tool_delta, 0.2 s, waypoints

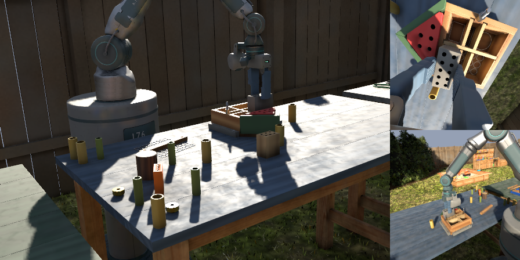R 202 314 1504, 1 100 0, -55 1 83, 40. Base. Camera 1191, -1 28 96, 100 5 0

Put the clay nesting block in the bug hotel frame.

R500500503500500500490 B500500500
